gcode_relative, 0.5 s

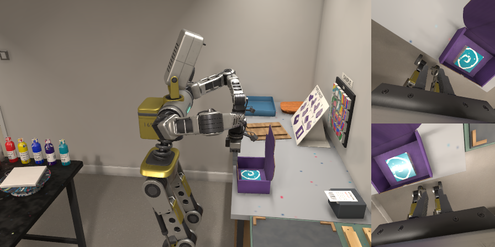R 350 -132 177, 0 0 -100, 0 -100 0, 26. L 351 134 177, 0 0 -100, 38 -93 0, 26. Base. Camera 397 -1499 961, -18 90 -40, 98 18 -3

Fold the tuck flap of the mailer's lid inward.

T1 G91 G1 X-0.1 Y-1.1 Z0.0
T2 G91 G1 X0.6 Y-0.5 Z-0.1
M100 (base) 0.0 0.0 5.7
